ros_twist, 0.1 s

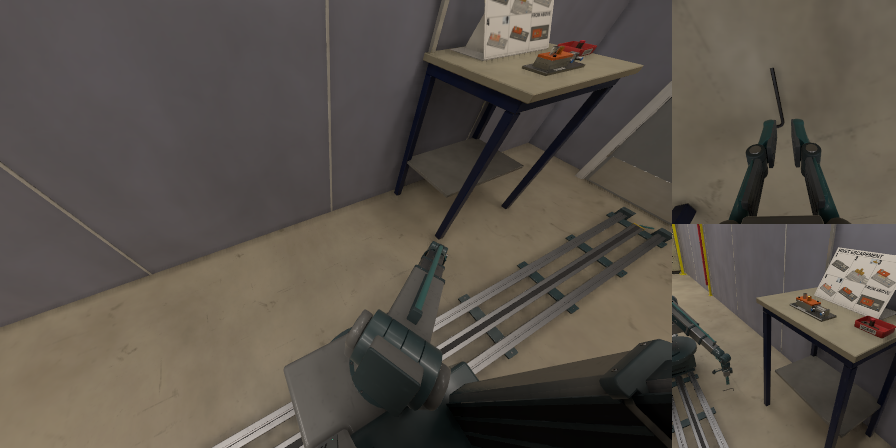R 318 -490 78, 0 0 -100, 27 96 0, 16. Base. Camera 24 137 1137, 58 -27 -77, -43 -90 0

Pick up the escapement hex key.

twist: {linear: {x: -0.005, y: -0.013, z: -0.106}, angular: {x: 0.00, y: 0.00, z: 0.25}}
gripper: {position: 0.016}
cmd_vel: {linear: {x: 0.000, y: 0.000}, angular: {z: 0.00}}
